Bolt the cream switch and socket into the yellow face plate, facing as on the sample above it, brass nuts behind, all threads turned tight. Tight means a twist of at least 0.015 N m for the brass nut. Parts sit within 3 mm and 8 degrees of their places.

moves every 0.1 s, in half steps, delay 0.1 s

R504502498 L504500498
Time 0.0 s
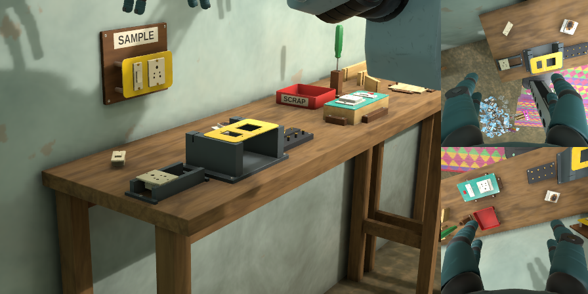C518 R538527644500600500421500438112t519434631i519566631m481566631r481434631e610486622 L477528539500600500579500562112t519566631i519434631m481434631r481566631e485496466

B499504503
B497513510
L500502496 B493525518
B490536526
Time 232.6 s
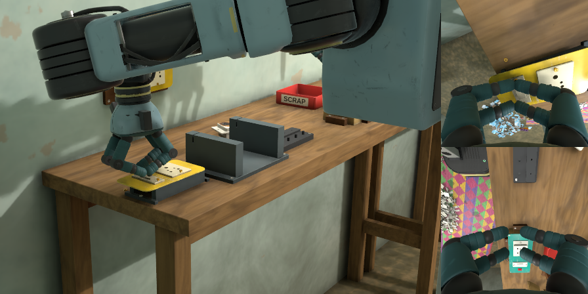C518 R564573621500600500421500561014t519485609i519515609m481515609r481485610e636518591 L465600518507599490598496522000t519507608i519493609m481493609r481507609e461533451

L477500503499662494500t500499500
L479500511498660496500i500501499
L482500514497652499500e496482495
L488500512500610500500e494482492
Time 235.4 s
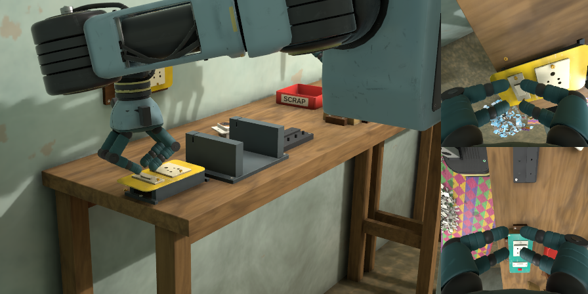C518 R564573621500600500421500561014t519485609i519515609m481515609r481485610e636518591 L467599519509599493566499575013t519515609i519485609m481485609r481514609e461534451

L512502523491348504500
L507502525490348502500
L500502526491348500500
L496502526493348499500e497504479
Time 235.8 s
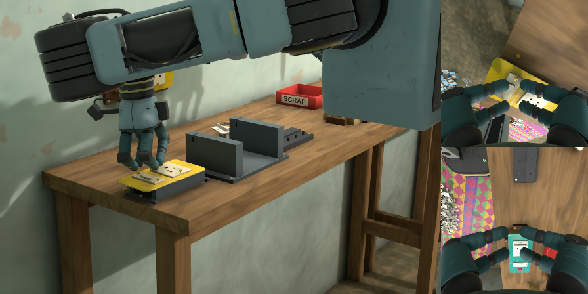C518 R564573621500600500421500561014t519485609i519515609m481515609r481485610e636518591 L468598523512599497487505599013t519515609i519485609m481485609r481514609e461536452

L493502523496346500500
L488500518497346499500
L485500515500346500500
L481500512501348502500
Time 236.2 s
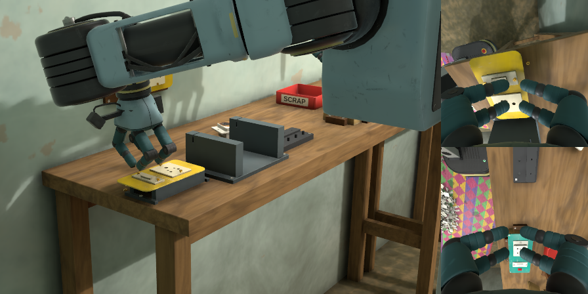C518 R564573621500600500421500561014t519485609i519515609m481515609r481485610e636518591 L466598527512599506417507555013t519515609i519485609m481485609r481514609e461537450

L479502507502348504500
L479502503501348506500
L481502497499348507500
L482502493497348508500
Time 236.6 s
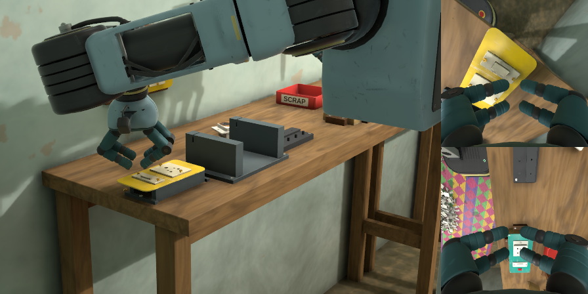C518 R564573621500600500421500561014t519485609i519515609m481515609r481485610e636518591 L463599527503599511401504485013t519515609i519485609m481485609r481514609e461538448

L482500488495346509500
L485502487494352507500
L490508487494382507500
L496512491495418504500
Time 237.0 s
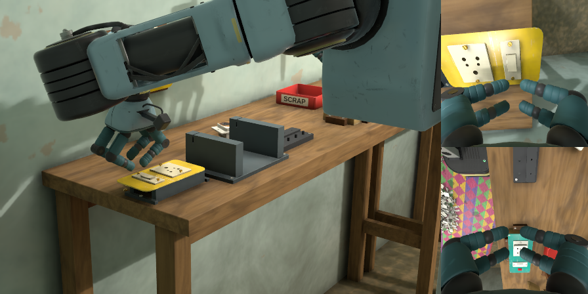C518 R564573621500600500421500561014t519485609i519515609m481515609r481485610e636518591 L460599525491599505444499417013t519515609i519485609m481485609r481514609e462540450

L499512494
hold
L503504501500492500500
L503502501
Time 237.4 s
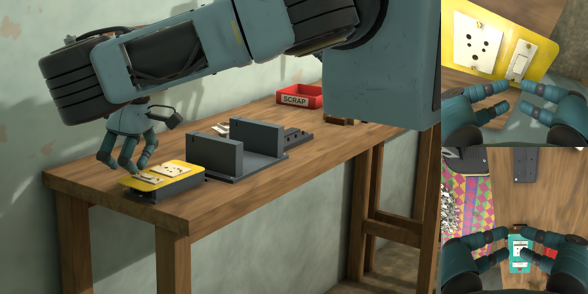C518 R564573621500600500421500561014t519485609i519515609m481515609r481485610e636518591 L459600524489599501468497405013t519515609i519485609m481485609r481514609e463541450

hold
hold
L503500503
L506500504
hold
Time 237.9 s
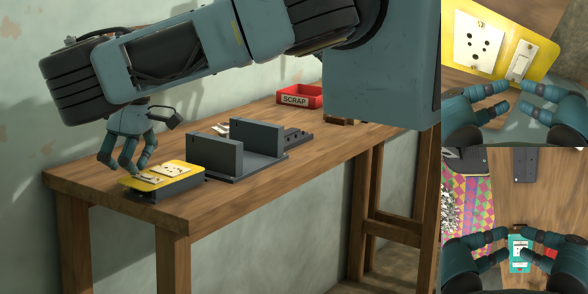C518 R564573621500600500421500561014t519485609i519515609m481515609r481485610e636518591 L459600524489599501469498405013t519515609i519485609m481485609r481514609e463541450

hold
hold
hold
Lt500495500i500505500m500505500r500495500
L503502501501500502500
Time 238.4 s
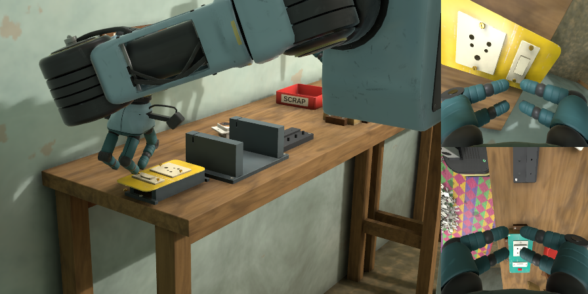C518 R564573621500600500421500561014t519485609i519515609m481515609r481485610e636518591 L459600524489599501469498405010t519513609i519487609m481487609r481513609e463541451

Lt500495500m500505500r500495500
Lt500495500i500505500m500505500r500495500
Lt500495500i500505500m500505500r500495500
Lt500495500m500505500r500495500
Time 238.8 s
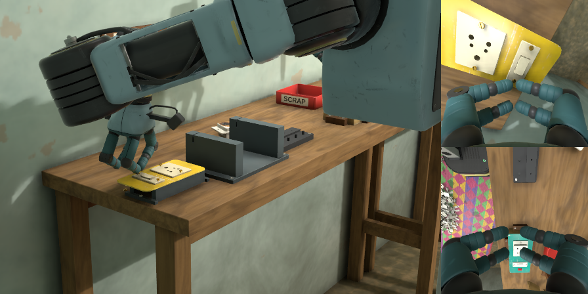C518 R564573621500600500421500561014t519485609i519515609m481515609r481485610e636518591 L459600524488599502469498405000t519507609i519492609m481492609r481508609e463541450

Lt500499500i500501500m500501500r500499500
L502502504500508500500t500498498i500503498m500503498r500497498
L506502508502550499500t500498498i500503498
L511502515505596496500e491484465
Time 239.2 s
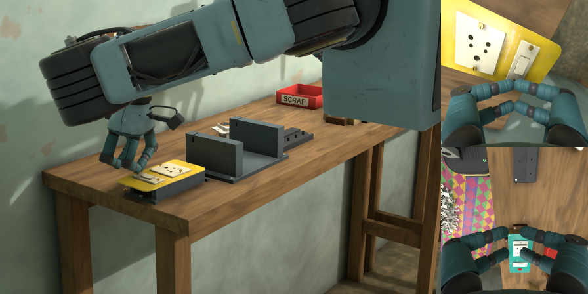C518 R564573621500600500421500561014t519485609i519515609m481515609r481485610e636518591 L460600525489599504456498410000t519506609i519493609m481493609r481506609e463541450

L517502519506632493500
L521502517506650493500
L523502514505656491500
L526500508503660492500
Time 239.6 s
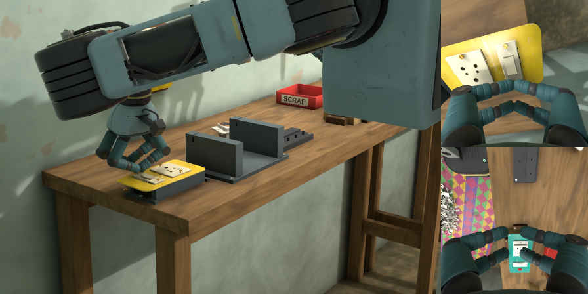C518 R564573621500600500421500561014t519485609i519515609m481515609r481485610e636518591 L462600527498599511408503460000t519506609i519493609m481493609r481506609e462539449

L526502504501660493500
L528502499499660494500
L525500493500660496500t500499499i500502499
L523500488501660497500
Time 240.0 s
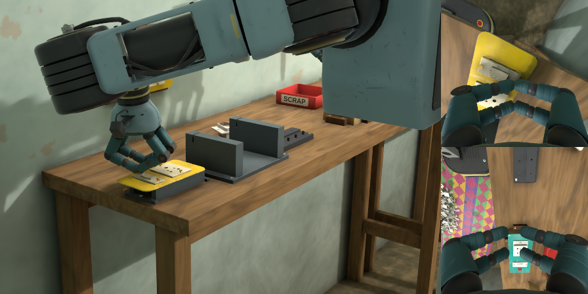C518 R564573621500600500421500561014t519485609i519515609m481515609r481485610e636518591 L467600527511599505417506555000t519506609i519493609m481493609r481506609e462537451

L519500483503660501500
L517502479503660501500
L510500478505660502500
L505502476507660501500
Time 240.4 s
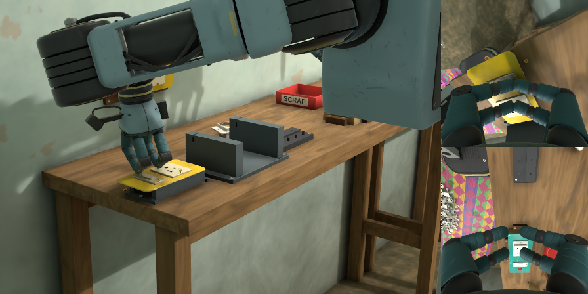C518 R564573621500600500421500561014t519485609i519515609m481515609r481485610e636518591 L469600524512599498479505598000t519506609i519493609m481493609r481506609e461536452

L499502477508660499500
L494502476509660496500
L489500479508660494500
L486500482506660493500t500499499r500498498
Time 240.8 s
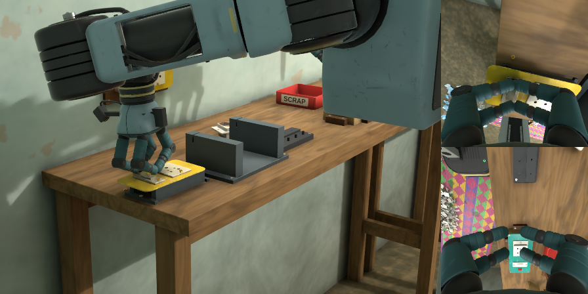C518 R564573621500600500421500561014t519485609i519515609m481515609r481485610e636518591 L467600519509599493571499570000t519506609i519493609m481493609r481506609e461534451

L482500488503660492500m500502498
L480502494503660492500i500501499
L476502500501662493500e494480492
L478502505499662494500
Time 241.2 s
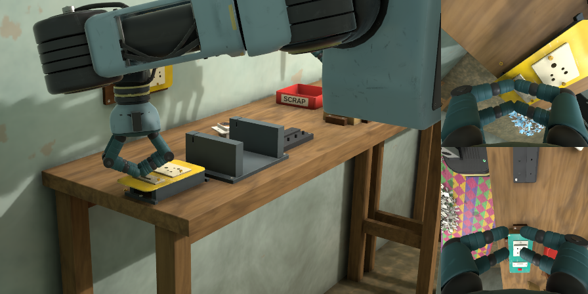C518 R564573621500600500421500561014t519485609i519515609m481515609r481485610e636518591 L464600518505599489600495500000t519506609i519493609m481493608r481506609e460532452

L478500510498660496500m500501499
L481500512497652499500r500499499
L488500512498610501500
L495502509498564501500
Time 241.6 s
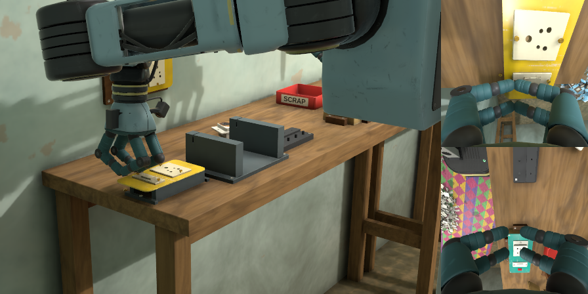C518 R564573621500600500421500561014t519485609i519515609m481515609r481485610e636518591 L460600520495599488564493424000t519506609i519493609m481493609r481506609e460530455

hold
L501500502
hold
Lr500498499
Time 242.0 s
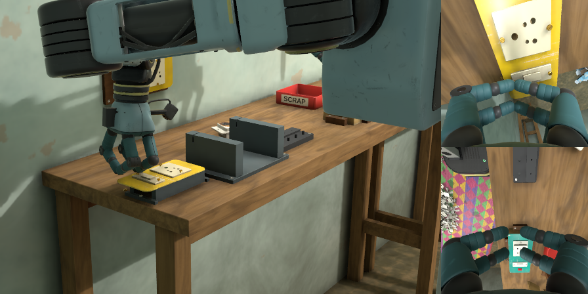C518 R564573621500600500421500561014t519485609i519515609m481515609r481485610e636518591 L460600520495599488559493419000t519506609i519493609m481493609r481506609e461529455

hold
Lt500502500i500499500m500499500r500501500
L503500501t500507500i500494500m500495500r500506500
Lt500509500i500492500m500492500r500509500
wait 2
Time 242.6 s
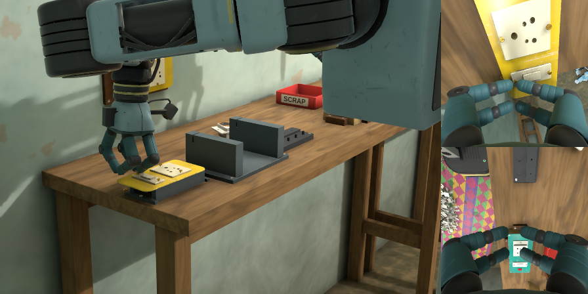C518 R564573621500600500421500561014t519485609i519515609m481515609r481485610e636518591 L460600520495599488559493419009t519513609i519488609m481488609r481512609e461529455

L503500501500498500500
L504496500500484500500
L507490497500464500500t500499500r500500501
L513490494500426500500i500501500
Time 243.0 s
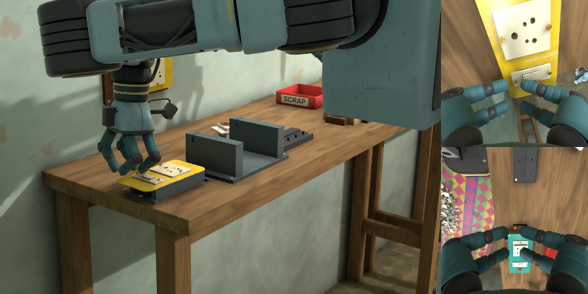C518 R564573621500600500421500561014t519485609i519515609m481515609r481485610e636518591 L460600520495599487562493422014t519515609i519485609m481485609r481515609e460529455

L518494490503392501500r500499500
L522498490501366502500
L524500494502354504500
L526500500500348504500m500501500
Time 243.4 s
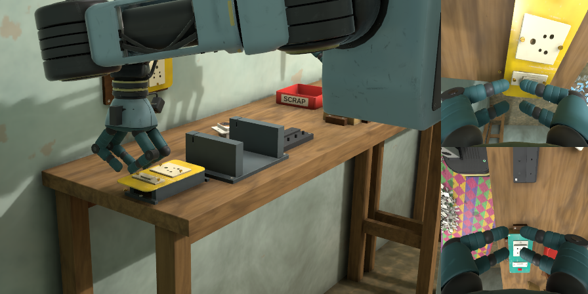C518 R564573621500600500421500561014t519485609i519515609m481515609r481485610e636518591 L463599518502599488595494469012t519514609i519486609m481485609r481515609e460531453

L526502504499348507500
L526502508497348508500
L523502512495348509500
L521500517494348507500e498506481
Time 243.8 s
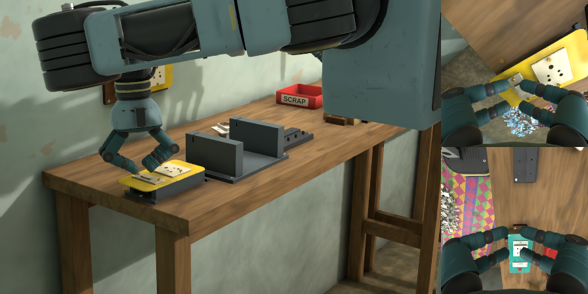C518 R564573621500600500421500561014t519485609i519515609m481515609r481485610e636518591 L467599519508599491586498551012t519514609i519486609m481486609r481514609e460533451

L518502521492346506500e499504487
L512500523491346504500
L507502525492346501500
L500502526493348499500
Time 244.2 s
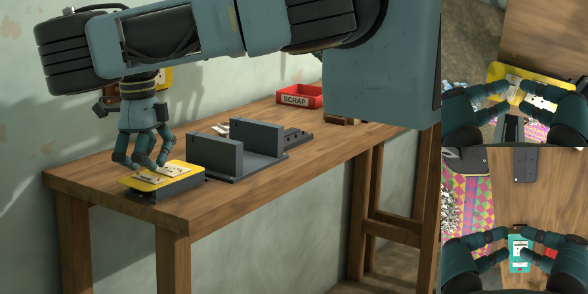C518 R564573621500600500421500561014t519485609i519515609m481515609r481485610e636518591 L469599522510599495518503598012t519514609i519486609m481486609r481514609e461534452

L496502526495348498500
L493502523497348497500
L488500518497348499500
L485500515500348500500
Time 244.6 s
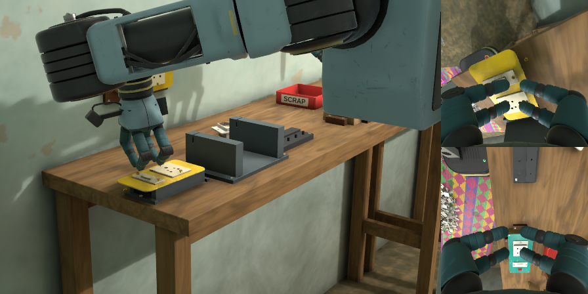C518 R564573621500600500421500561014t519485609i519515609m481515609r481485610e636518591 L468599526513599503431506572012t519514609i519486609m481486609r481514609e461536451

L481500512501346502500
L479502507502346504500
L477502503501346506500
L480502498499348507500
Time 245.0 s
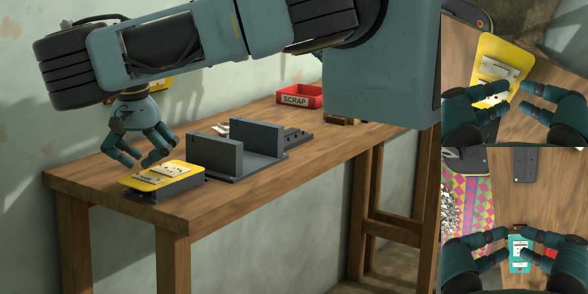C518 R564573621500600500421500561014t519485609i519515609m481515609r481485610e636518591 L464599528505599511400505506012t519514609i519486609m481486609r481514609e461537449

L482500493497348508500e497500479
L484500488497348508500
L487502486494354507500
L490508487496382506500
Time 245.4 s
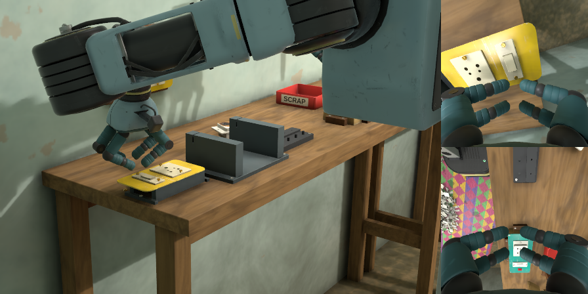C518 R564573621500600500421500561014t519485609i519515609m481515609r481485610e636518591 L461599526493599508429501429012t519514609i519486609m481486609r481514609e461538449

L496512491495418504500
L498512495497454503500
hold
hold
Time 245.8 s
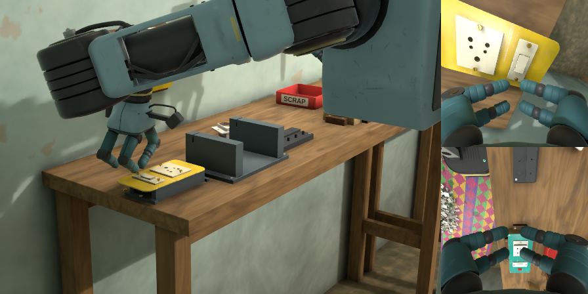C518 R564573621500600500421500561014t519485609i519515609m481515609r481485610e636518591 L459600524488599502468498405012t519514609i519486609m481486609r481514609e462540451

L503502501500498500500
hold
hold
L503502501t500495500i500505500m500504500r500495500
L502504499
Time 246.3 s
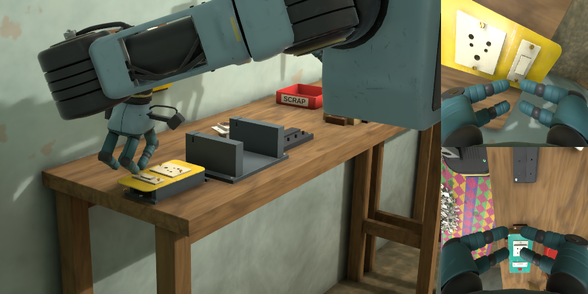C518 R564573621500600500421500561014t519485609i519515609m481515609r481485610e636518591 L459600524488599501469498405011t519514609i519486609m481486609r481514609e462540451

Lm500505500
Lt500495500i500505500m500505500r500495500
L503502501t500495500i500505500m500504500r500495500
Lm500504500r500495500
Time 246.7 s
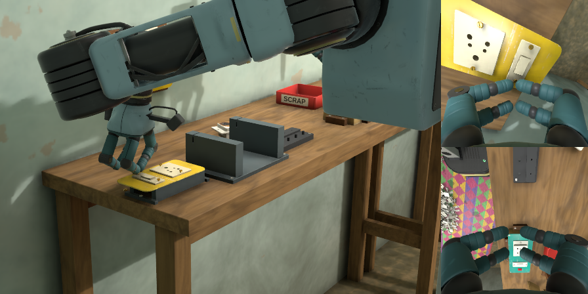C518 R564573621500600500421500561014t519485609i519515609m481515609r481485610e636518591 L459601524488599501469498405000t519506609i519493609m481492609r481507609e462540451

Lt500499499i500501499m500501499r500499499
Lt500498499i500503498m500503498r500497498
Lm500503498r500498498
Lm500503499
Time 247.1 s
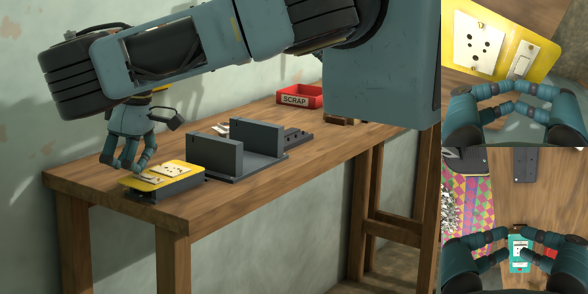C518 R564573621500600500421500561014t519485609i519515609m481515609r481485610e636518591 L459601524488599501469498405000t519506609i519493609m481493608r481506609e462540451

hold
hold
Lm500502499
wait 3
Lt500499499i500502499
hold
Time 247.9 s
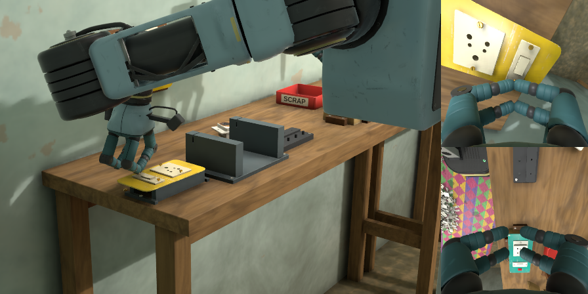C518 R564573621500600500421500561014t519485609i519515609m481515609r481485610e636518591 L459600524488599501469498405000t519506609i519493609m481494609r481506609e462540451

hold
Lt500500499
hold
Lm500501499
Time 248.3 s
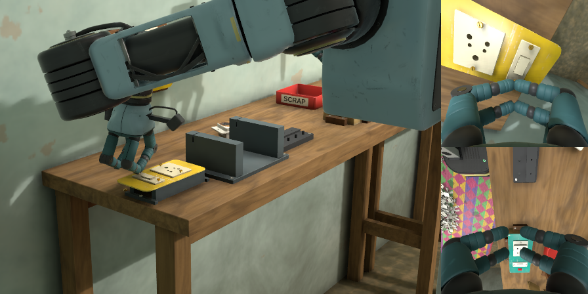C518 R564573621500600500421500561014t519485609i519515609m481515609r481485610e636518591 L459601524488599501469498405000t519507609i519493609m481494609r481506609e462540451

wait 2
Li500500499m500501499r500500499
Lt500503500i500497500m500497500r500503500
Lt500507500i500493500m500493500r500507500
Lt500508501i500492501m500492501r500508501
hold
Li500497500m500497500r500503500
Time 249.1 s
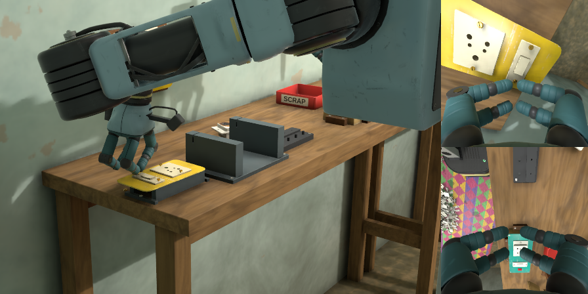C518 R564573621500600500421500561014t519485609i519515609m481515609r481485610e636518591 L459601524488599501469498405012t519514609i519486609m481486609r481514609e462540451

Lm500499500
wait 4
L503502501
hold
hold
L503504501
hold
hold
